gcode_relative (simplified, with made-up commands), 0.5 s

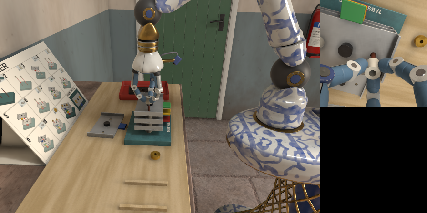R 498 46 159, 0 0 -100, 24 97 0, 14, tips 0 -17 146, 14 7 146, -11 6 147. Base. Camera 440 758 487, 3 -89 -45, -100 -4 2

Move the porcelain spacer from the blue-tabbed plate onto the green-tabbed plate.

G91 G1 X0.2 Y0.3 Z-13.0 A0.0 B0.0 C0.0 S0.0
